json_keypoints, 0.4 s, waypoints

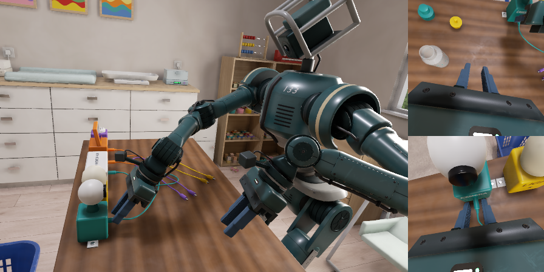R 624 119 45, 58 1 -81, 2 -100 0, 26. L 411 327 136, 56 -12 -82, -22 -98 0, 26. Base. Camera 641 738 476, -33 -89 -32, -94 32 9
{"right": {"points": [554.7, 118.2, 143.3, 623.9, 142.1, 45.4, 624.7, 96.1, 45.5]}, "left": {"points": [343.7, 342.0, 234.1, 406.1, 304.4, 136.0, 416.2, 349.7, 136.0]}, "base": [0.0, 0.0, 0.000]}

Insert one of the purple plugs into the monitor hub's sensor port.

{"right": {"points": [527.3, 97.3, 172.8, 589.6, 133.7, 74.2, 599.4, 88.8, 74.5]}, "left": {"points": [343.6, 341.9, 233.9, 406.1, 304.3, 135.8, 416.1, 349.6, 135.8]}, "base": [-0.3, 0.0, -0.001]}
